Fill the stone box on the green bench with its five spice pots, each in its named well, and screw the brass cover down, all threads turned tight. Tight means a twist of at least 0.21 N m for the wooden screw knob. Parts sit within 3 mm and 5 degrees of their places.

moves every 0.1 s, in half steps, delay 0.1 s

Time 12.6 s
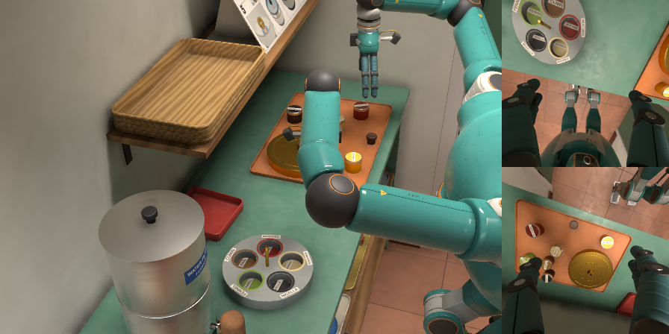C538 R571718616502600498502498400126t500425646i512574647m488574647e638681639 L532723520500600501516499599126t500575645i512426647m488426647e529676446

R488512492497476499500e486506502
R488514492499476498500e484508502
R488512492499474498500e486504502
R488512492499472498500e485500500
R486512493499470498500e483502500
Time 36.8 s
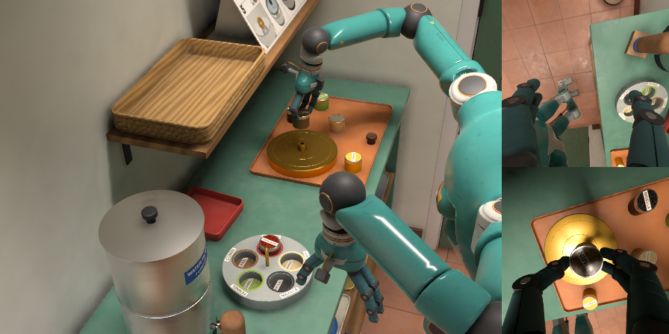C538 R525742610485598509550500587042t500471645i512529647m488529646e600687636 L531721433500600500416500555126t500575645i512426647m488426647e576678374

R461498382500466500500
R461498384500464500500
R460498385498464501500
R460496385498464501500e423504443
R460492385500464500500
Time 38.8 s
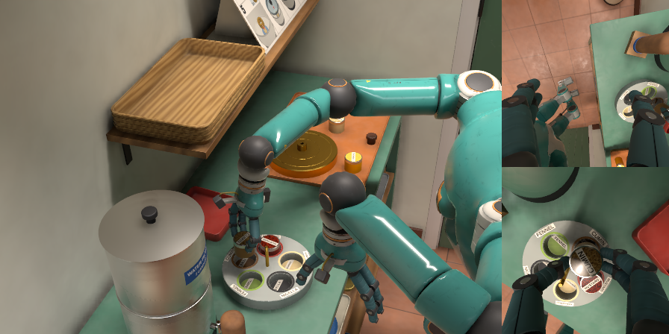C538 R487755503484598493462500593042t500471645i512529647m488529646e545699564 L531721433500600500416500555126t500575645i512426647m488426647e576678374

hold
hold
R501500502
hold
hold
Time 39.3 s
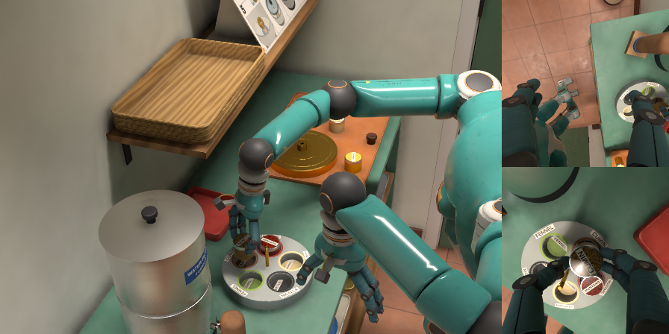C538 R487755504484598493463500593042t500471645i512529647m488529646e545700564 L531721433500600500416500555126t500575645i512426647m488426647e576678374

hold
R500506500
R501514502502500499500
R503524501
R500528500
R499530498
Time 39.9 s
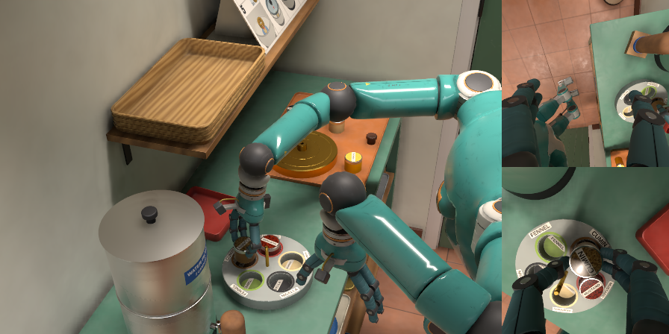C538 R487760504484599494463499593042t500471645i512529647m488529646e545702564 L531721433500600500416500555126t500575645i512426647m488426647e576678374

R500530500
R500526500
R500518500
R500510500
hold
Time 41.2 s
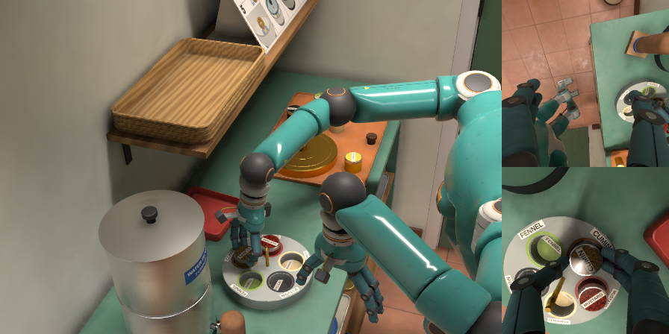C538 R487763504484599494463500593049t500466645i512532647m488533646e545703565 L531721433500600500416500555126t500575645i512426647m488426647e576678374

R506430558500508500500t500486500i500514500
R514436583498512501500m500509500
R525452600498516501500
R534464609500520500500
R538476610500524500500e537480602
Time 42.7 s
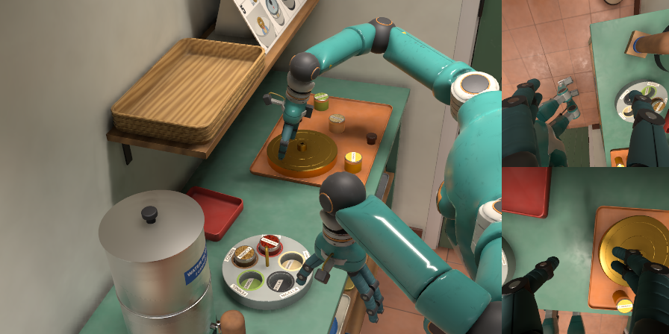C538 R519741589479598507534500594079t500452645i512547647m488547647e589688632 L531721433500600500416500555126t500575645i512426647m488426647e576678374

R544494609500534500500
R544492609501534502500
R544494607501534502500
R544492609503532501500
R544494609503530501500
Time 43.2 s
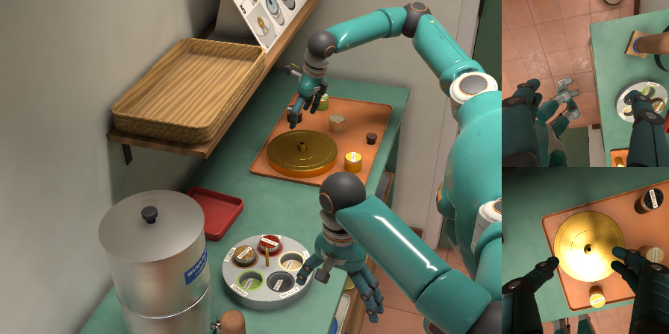C538 R531740619481597515562500579079t500452645i512547647m488547647e612684639 L531721433500600500416500555126t500575645i512426647m488426647e576678374

R545496611500528500500
R544498607500526500500
R544500609503526501500
R542508608503522501500
R540516609501518502500
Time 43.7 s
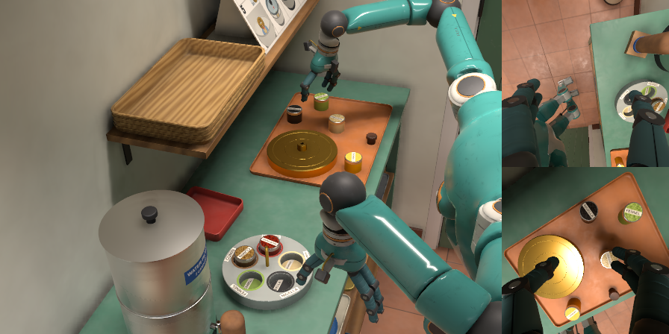C538 R543739646484597520578500562079t500452645i512547647m488547647e628679639 L531721433500600500416500555126t500575645i512426647m488426647e576678374

R535530607500514500500
R529540598502512499500
R519548579
R510548556
R503540533
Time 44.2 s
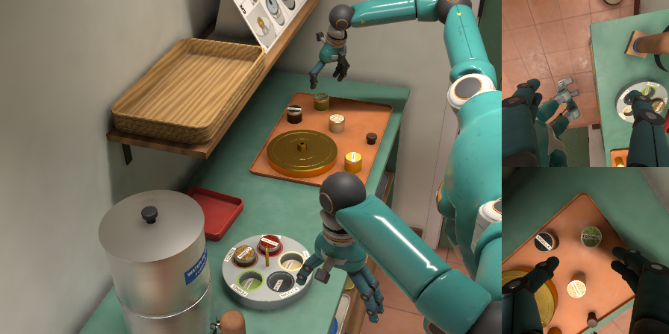C538 R552749672487597522584500554079t500452645i512547647m488547647e630679639 L531721433500600500416500555126t500575645i512426647m488426647e576678374

R500528517
R498514505
hold
hold
hold
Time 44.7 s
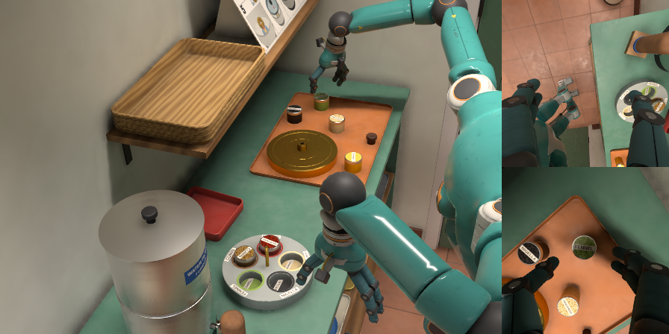C538 R552754675486597522584500554079t500452645i512547647m488547647e629680639 L531721433500600500416500555126t500575645i512426647m488426647e576678374

hold
R492514507t500510500i500492500m500492500
R486530512t500513500i500488500m500488500
R485546510t500512500i500488500m500488500
R489550509t500511500i500488500m500488500
R494542507t500501500i500499500m500499500
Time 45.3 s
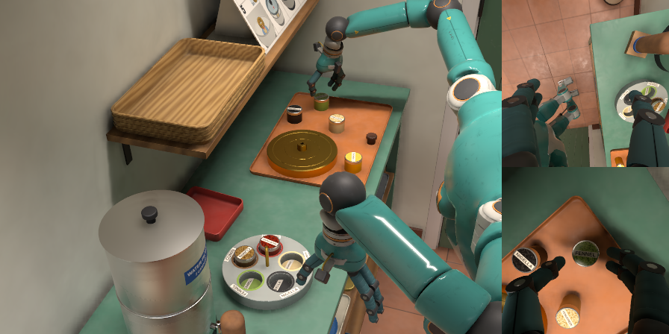C538 R549762677487597522584499554055t500464645i512536647m488536647e624684640 L531721433500600500416500555126t500575645i512426647m488426647e576678374

R497528503t500506499i500495499m500495499
R498514501t500505500i500495500m500495500
R500504500t500504500i500495500m500495500
Rt500501500i500499500m500499500
Rt500506499i500496499m500495499
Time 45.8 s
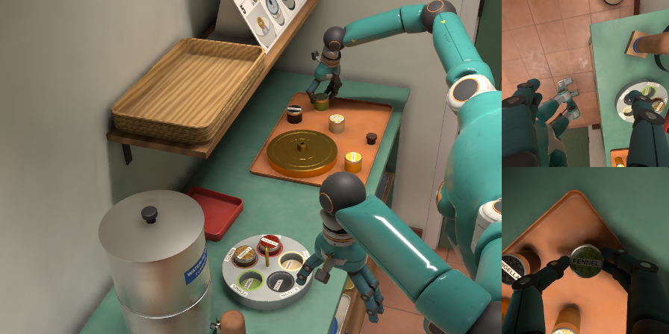C538 R549767678486597522584499554042t500471645i512529646m488530646e623685640 L531721433500600500416500555126t500575645i512426647m488426647e576678374

Rt500513497i500492498m500491498
Rt500515496i500489497m500489497
Rm500489497
Rt500515496i500488497m500487497
R500498500
R500482494
R496460484
R491440463500496500500
R484428435498490501500
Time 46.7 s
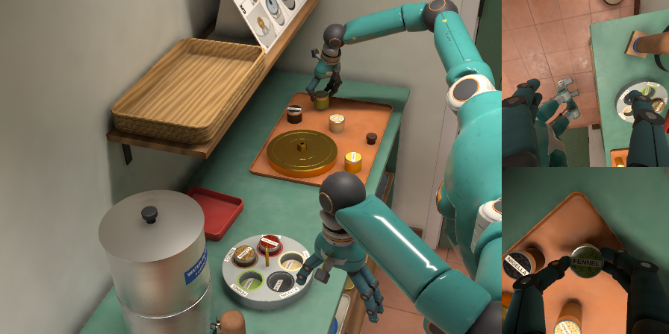C538 R548761676486597522584499554042t500471645i512529646m488530646e625683640 L531721433500600500416500555126t500575645i512426647m488426647e576678374

R476432415500482500500
R470444400500476500500
R466460391500472500500
R463470388500468500500
R462480386500464500500
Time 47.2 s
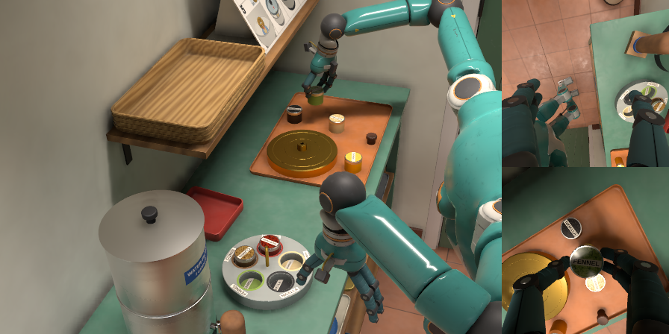C538 R539745647481596518568500573042t500471645i512529646m488530646e624681639 L531721433500600500416500555126t500575645i512426647m488426647e576678374

R461484384500460500500
R461488384499458498500
R459490383499454498500e442514495
R460492385500452500500
R460492385500452500500
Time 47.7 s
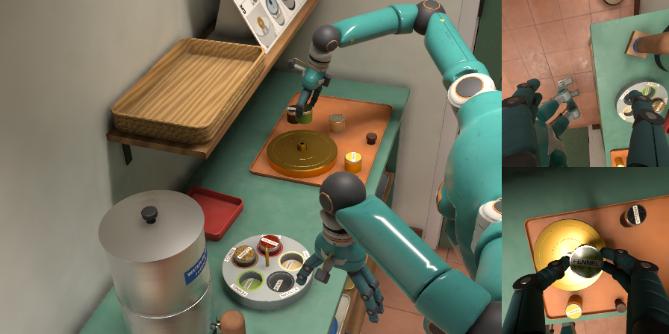C538 R528742617476597510537499593042t500471645i512529646m488530646e610686639 L531721433500600500416500555126t500575645i512426647m488426647e576678374

R460494387498452501500
R460492385498450501500
R460492387500450500500
R460490387500448500500e417514460
R460488385500448500500e416508452
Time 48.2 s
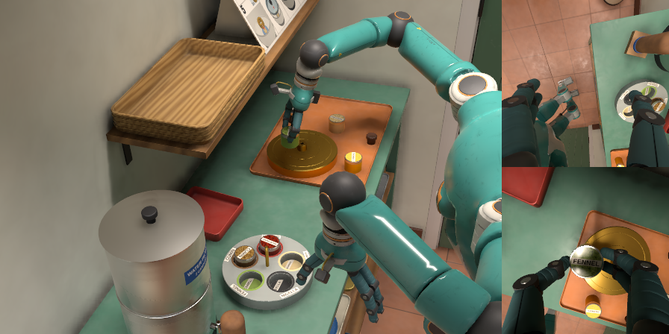C538 R516740585474597498490500600042t500471645i512529646m488530646e587691631 L531721433500600500416500555126t500575645i512426647m488426647e576678374

R460488385500450500500
R457488384498450501500
R458488385499452503500
R459488387501454502500
R458488385500454500500
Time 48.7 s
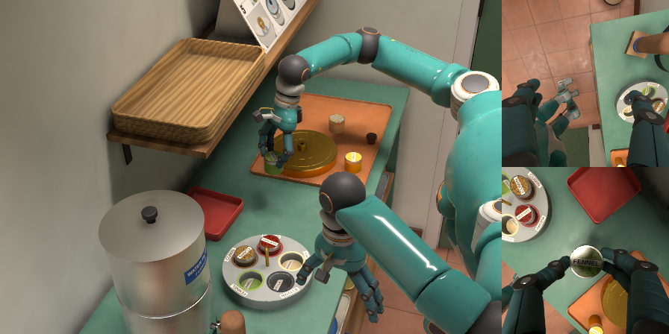C538 R504737553478597486445500584042t500471645i512529646m488530646e564694613 L531721433500600500416500555126t500575645i512426647m488426647e576678374

R458490385500456500500
R459492383501458502500
R461496382499462503500
R463500383498466501500
R465508382500470500500
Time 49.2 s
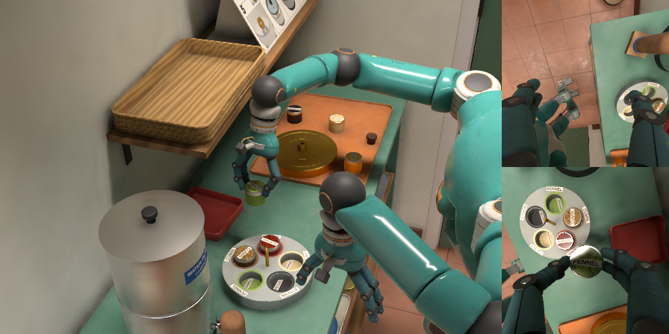C538 R491736518487597478415501553042t500471645i512529646m488530646e549694584 L531721433500600500416500555126t500575645i512426647m488426647e576678374

R471518382501474502500
R485536389499478503500
R498554404499484503500
R507564432
R513564458
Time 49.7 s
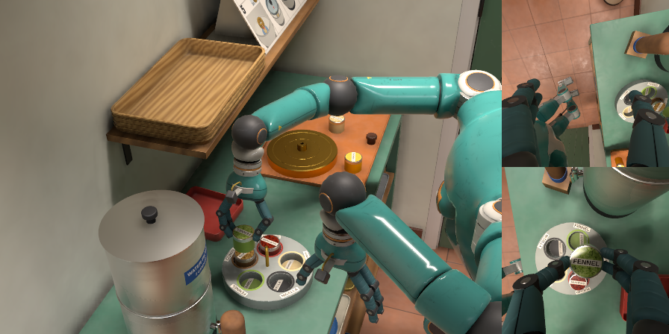C538 R488745492490597476407500537042t500471645i512529646m488530646e545698558 L531721433500600500416500555126t500575645i512426647m488426647e576678374

R511550480
R508534493
R504516498
hold
hold
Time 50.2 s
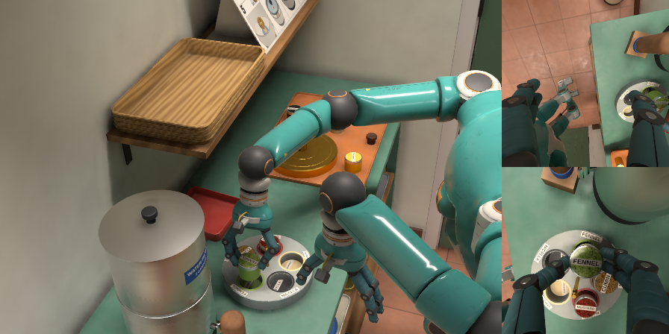C538 R490755487490596476407500538042t500471645i512529646m488530646e545703558 L531721433500600500416500555126t500575645i512426647m488426647e576678374

hold
hold
R500506500501500497500
R499516498503500497500
R501524497503500497500
R501528497
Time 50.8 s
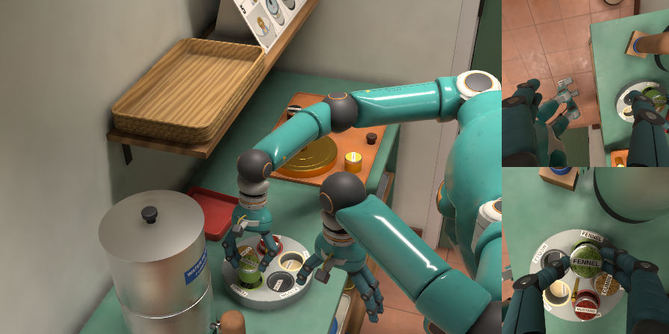C538 R490759487492597477407501538042t500471645i512529646m488530646e545704556 L531721433500600500416500555126t500575645i512426647m488426647e576678374

R500530500
R498530501
R498526501
R500518500
R500510500
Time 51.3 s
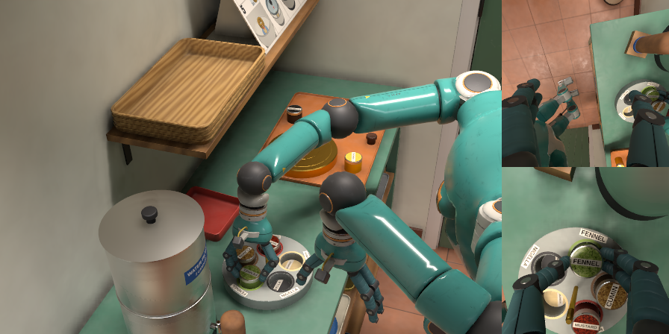C538 R490766487492597477407501538042t500471645i512529646m488530646e545708555 L531721433500600500416500555126t500575645i512426647m488426647e576678374

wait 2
R500500500t500508498i500494499m500494499
Rt500499500i500499500m500499500
R500498500t500498500i500502500m500501500
R502494499t500498500i500503500m500503500
R504478500t500497500i500504500m500504500
R509458507t500492500i500508500m500508500
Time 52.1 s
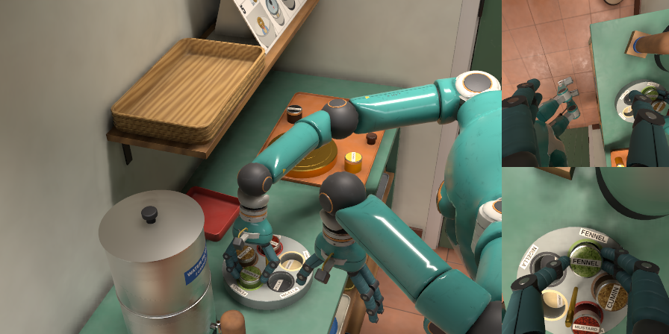C538 R490764487492597477407501538048t500468645i512532646m488532646e545707556 L531721433500600500416500555126t500575645i512426647m488426647e576678374

R525436524500506500500t500484500i500515500m500515500
R539422547500512500500
R546426572500518500500i500509500
R548440591500524500500
R544460607498530501500
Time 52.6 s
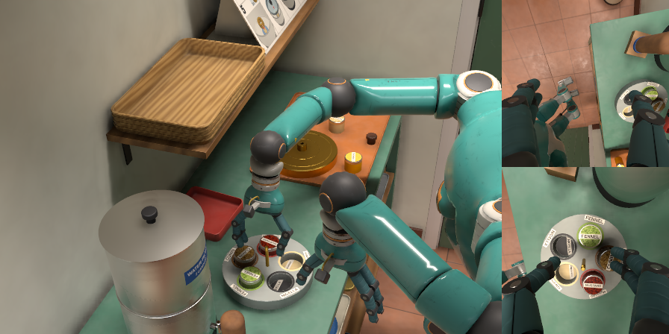C538 R500745502488597478413500550078t500452645i512547646m488547646e547698577 L531721433500600500416500555126t500575645i512426647m488426647e576678374

R537474617497534499500e535484618
R533486623497536499500e543486612
R531492624498540501500e552492606
R528496622498542501500e560494599
R526498621498544501500e568490593
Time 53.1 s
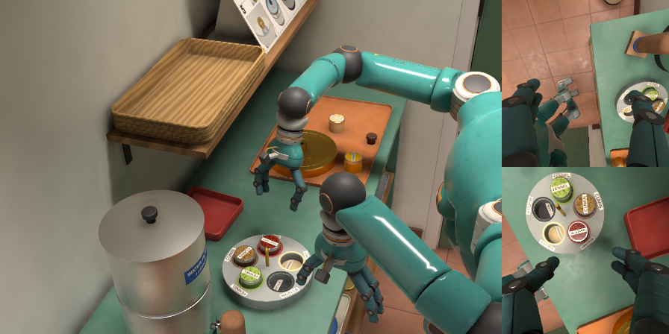C538 R509741532480596482433500575078t500452645i512547646m488547646e561695608 L531721433500600500416500555126t500575645i512426647m488426647e576678374

R524500622498546501500
R524502622500548500500
R523500620500548500500
R526500621499548503500
R526498621499548503500
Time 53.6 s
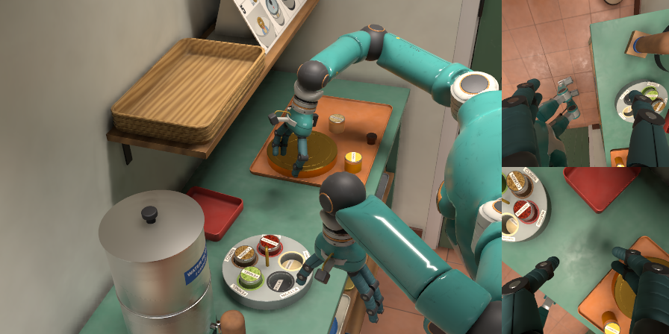C538 R516740566472596491473501596078t500452645i512547646m488547646e583692629 L531721433500600500416500555126t500575645i512426647m488426647e576678374

R525498619501548502500
R523498620501546502500
R523496620501546502500
R523496620501544502500
R523498620501542502500
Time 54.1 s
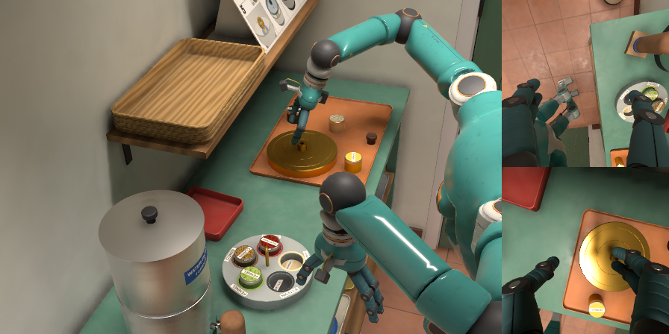C538 R524740599469595505517500598078t500452645i512547646m488547646e606687638 L531721433500600500416500555126t500575645i512426647m488426647e576678374

R521498621501538502500
R519502622501536502500
R519508622501532502500
R516514619501528502500
R508526615503524501500
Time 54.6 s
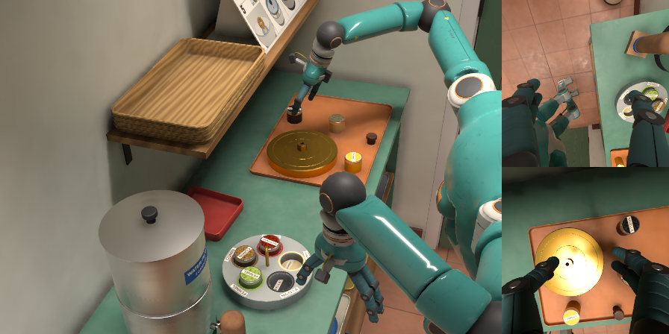C538 R531741637471594517552501586078t500452645i512547646m488547646e621682639 L531721433500600500416500555126t500575645i512426647m488426647e576678374

R503538609503518501500
R498546590
R494548565500502500500
R490542539
R490530519
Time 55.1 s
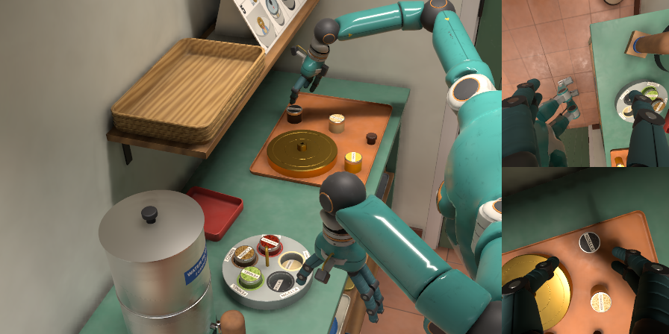C538 R531752658473594519558500581078t500452645i512547646m488547646e620685640 L531721433500600500416500555126t500575645i512426647m488426647e576678374

R496514506
hold
hold
R500500500
hold
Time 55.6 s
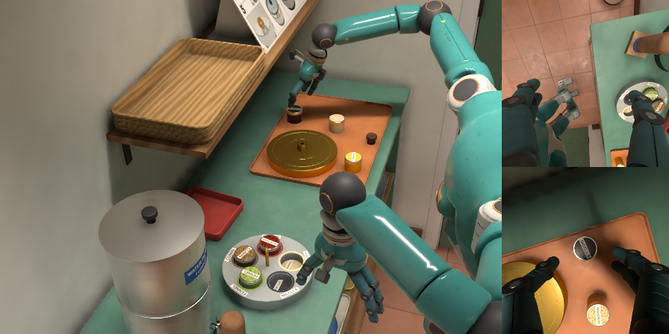C538 R530754659472594520558500581078t500452645i512547646m488547646e620686640 L531721433500600500416500555126t500575645i512426647m488426647e576678374

hold
R491514504t500509500i500491500m500491500
R484530509t500513500i500488500m500487500
R482546509t500512500i500488500m500488500
R486550508t500511500i500488500m500488500
R493542505t500501500i500499500m500499500
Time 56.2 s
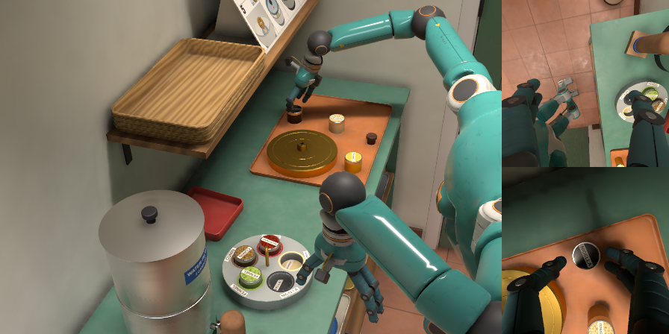C538 R527763661473594520558500581052t500466645i512534647m488534646e615690640 L531721433500600500416500555126t500575645i512426647m488426647e576678374

R496528502t500506499i500495499m500495499
R498514501t500505500i500495500m500495500
R500504500i500495500m500496500
Rt500500501i500500501m500500501
Rt500506498i500496499m500496499
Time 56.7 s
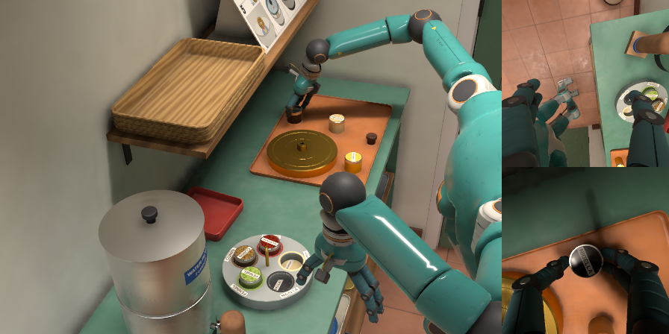C538 R527767661472594520558500581045t500469646i512531647m488531647e614692641 L531721433500600500416500555126t500575645i512426647m488426647e576678374

Rt500513496i500492498m500491498
Rt500516495i500489497m500489497
Rt500514496
Rt500515496i500488497m500488497
R499498498
R500482494m500488498
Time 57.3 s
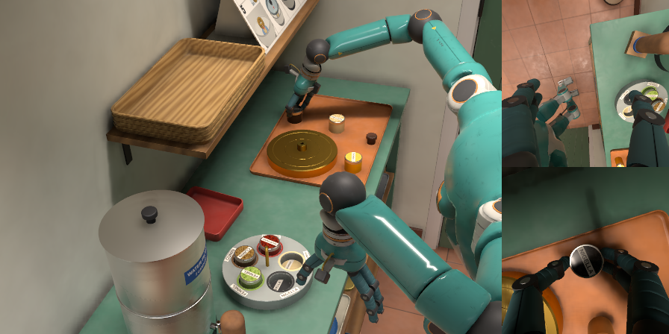C538 R527767661472594520558500581042t500471645i512530646m488530646e614692641 L531721433500600500416500555126t500575645i512426647m488426647e576678374

R501460482
R502442458
R504432429500496500500
R503436406500492500500
R501450392500492500500
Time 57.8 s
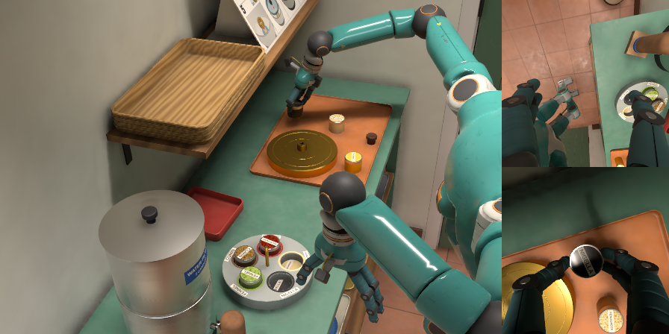C538 R527752646471594519556500583042t500471645i512530646m488530646e617687640 L531721433500600500416500555126t500575645i512426647m488426647e576678374

R498466384500490500500
R494476379499488498500
R494482379499486498500
R493486377500484500500e449512491
R493490377500484500500e438516486
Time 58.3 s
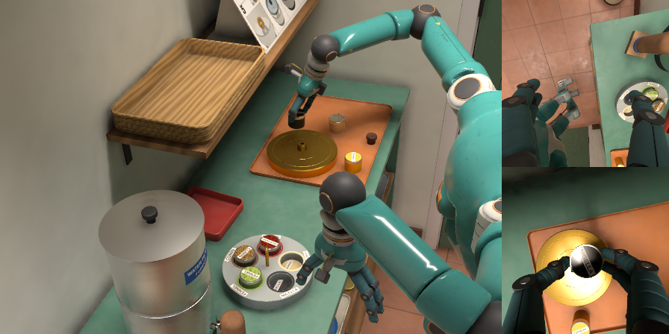C538 R525746617470594516547500588042t500471645i512530646m488530646e608689639 L531721433500600500416500555126t500575645i512426647m488426647e576678374

R493490376500484500500e430522483
R493492377500484500500e423522475
R493492377500482500500e417520467
R493492377499482498500e414516459
R493490377499482498500
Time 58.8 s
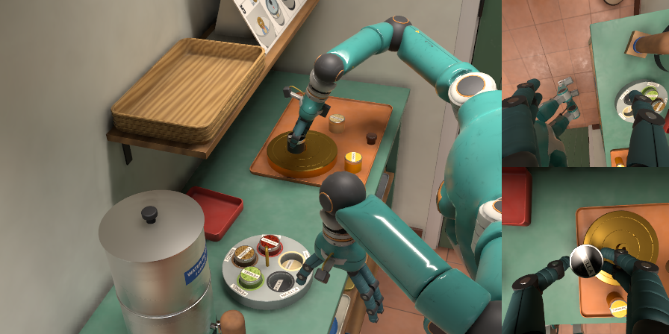C538 R522743579467594511531500595042t500471645i512530646m488530646e586694631 L531721433500600500416500555126t500575645i512426647m488426647e576677374

R493488376500482500500
R493488377500482500500
R494486379498484501500
R493486377498484501500
R491488376500484500500
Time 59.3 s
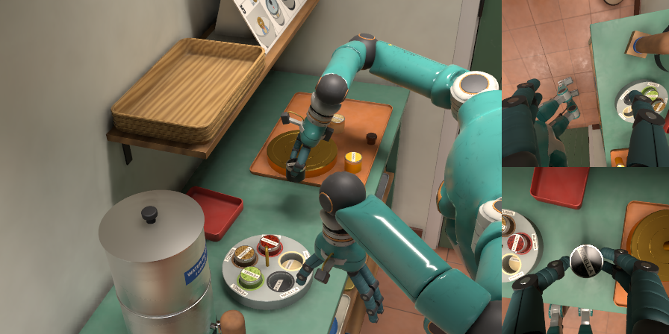C538 R519739544466594505515500599042t500471645i512530646m488530646e562697611 L531721433500600500416500555126t500575645i512426647m488426647e576677374

R491490376500484500500
R490492379500486500500e449490400
R487496378498486501500e457488394
R485504379498488501500
R482512380500490500500
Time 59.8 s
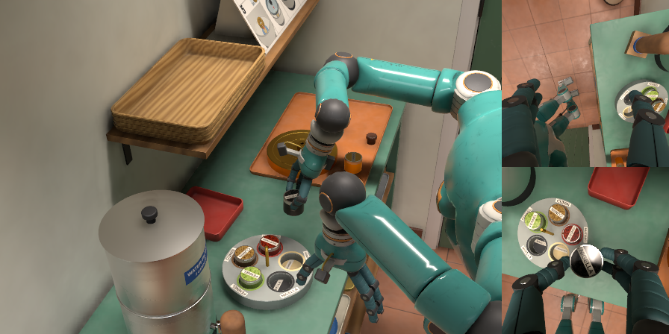C538 R515738510466594501502500600042t500471645i512530646m488530646e548695582 L531721433500600500416500555126t500575645i512426647m488426647e576677374

R477530386500490500500
R472546399498492501500
R472558425
R477558453
R484548476
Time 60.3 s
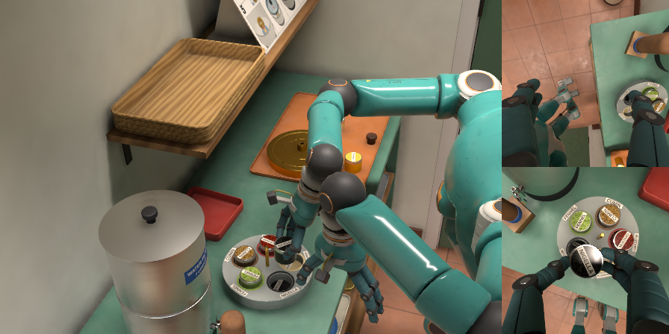C538 R508751486466594499497500600042t500471645i512530646m488530646e545701559 L531721433500600500416500555126t500575645i512426647m488426647e576677374

R492532490
R497518497
R498506501
hold
hold
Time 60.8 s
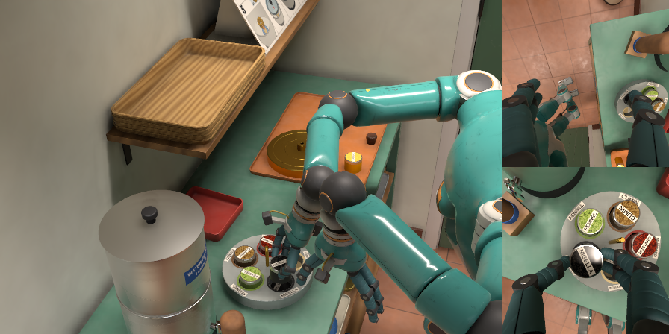C538 R507755485466594499496500600042t500471645i512530646m488530646e545703558 L531721433500600500416500555126t500575645i512426647m488426647e576677374

hold
R499506498503500501500
R497514497
R497522499
R500526500
R502528499
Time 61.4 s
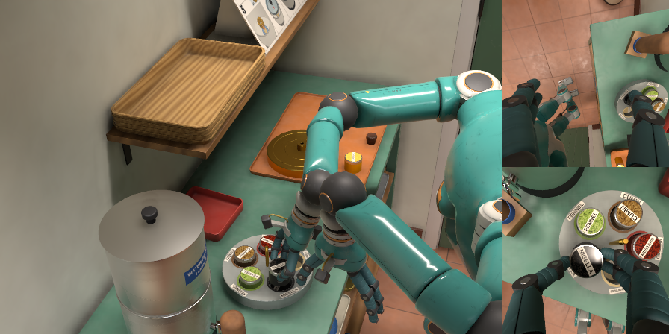C538 R507759485466594500497499600042t500471645i512530646m488530646e545705557 L531721433500600500416500555126t500575645i512426647m488426647e576677374

R499530498
R498526501
R500518500
R500508500
hold
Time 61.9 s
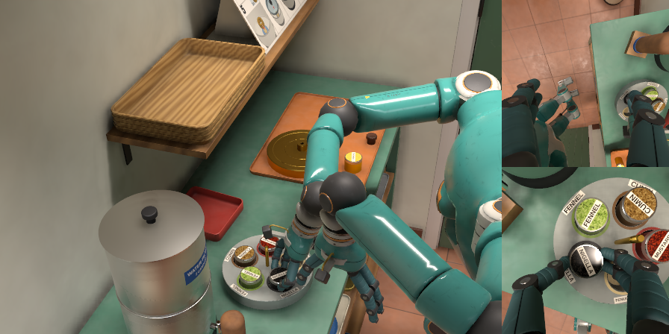C538 R507765484466594500496499600042t500471645i512530646m488530646e545708557 L531721433500600500416500555126t500575645i512426647m488426647e576677374

hold
Rt500507499i500494499m500494499
R500500500t500499500i500499500m500499500
Rt500499500i500502500m500502500
R501496502t500498500i500503500m500503500
R503480507t500497500i500504500m500504500
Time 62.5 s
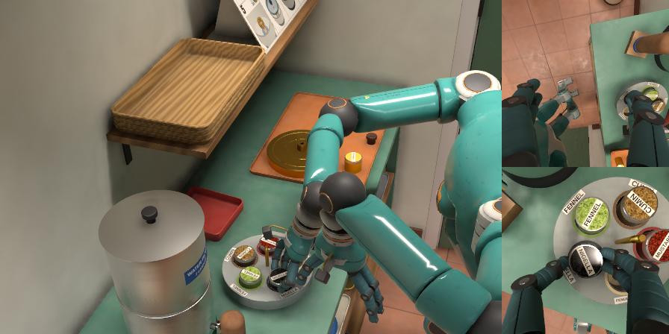C538 R507765485466594500496499600047t500468645i512532646m488532646e545708557 L531721433500600500416500555126t500575645i512426647m488426647e576677374

R509460516t500492500i500508500m500508500
R520444539500504500500t500483500i500515500m500515500
R530434563502508499500t500486500
R540440587501510497500
R541452602500514496500
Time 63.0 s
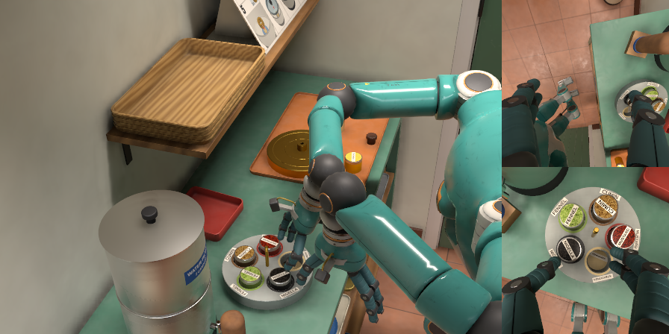C538 R514750498466594501501499600077t500452645i512546646m488546646e546701570 L531721433500600500416500555126t500575645i512426647m488426647e576677374

R541464611500518496500
R539474616500520496500
R537484619500522496500e536476604
R536490619500524494500e546466602
R535494618500524494500
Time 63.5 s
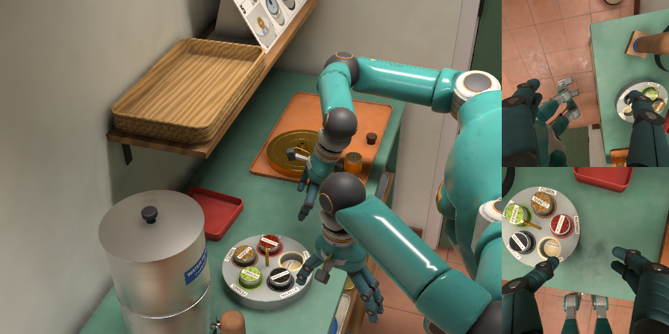C538 R526743533471595507523499597079t500452645i512547646m488547646e555695599 L531721433500600500416500555126t500575645i512426647m488426647e576678374

R535496618500526494500
R536496619498526494500
R536494619498526494500
R537494619498528494500
R537492617498528494500e604474576
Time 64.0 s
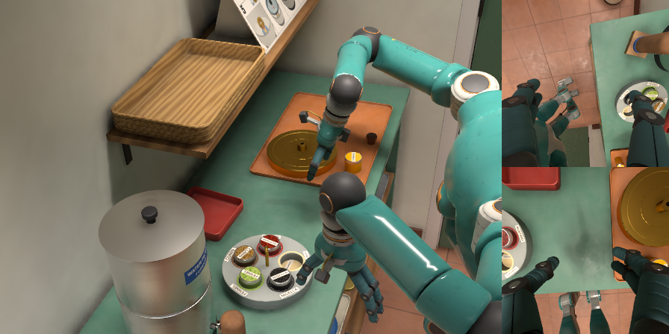C538 R537742566477597512547500589079t500452645i512547646m488547646e577692625 L531721433500600500416500555126t500575645i512426647m488426647e576677374

R535492618498526494500
R537490617498524494500
R537490619498526494500
R535492618498524496500
R535494618498522496500
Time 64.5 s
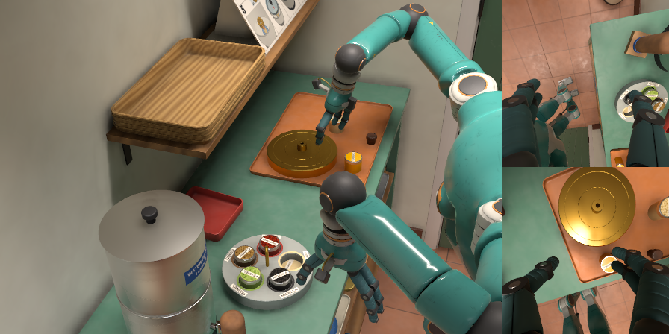C538 R546739595484598514564500577079t500452645i512547646m488547646e610684638 L531721433500600500416500555126t500575645i512426647m488426647e576678374

R535498618497522497500
R533504618497520497500
R534510620499516498500
R530524615499514498500
R523538605497510499500
